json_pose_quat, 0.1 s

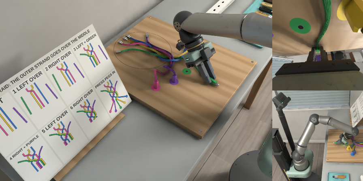R 409 145 17, -67 12 -74, -17 -98 0, 17. Camera 184 870 751, 41 -52 -75, -79 -61 0
{"arm": {"position": [0.409, 0.145, 0.017], "rotation": [0.031, -0.928, 0.081, 0.361], "gripper": 0.017}}

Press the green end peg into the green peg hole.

{"arm": {"position": [0.411, 0.145, 0.026], "rotation": [0.024, -0.943, 0.084, 0.321], "gripper": 0.000}}
